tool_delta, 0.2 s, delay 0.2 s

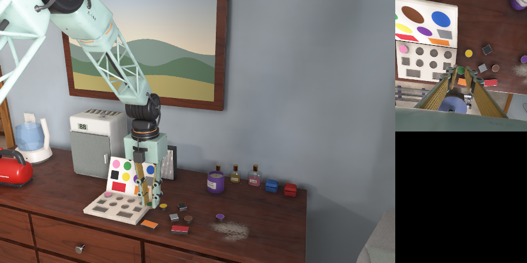R -158 592 959, 2 100 2, 95 -2 -33, 26. Camera 660, 0 33 94, 100 -1 0

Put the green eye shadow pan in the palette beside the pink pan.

R521416496493509500493
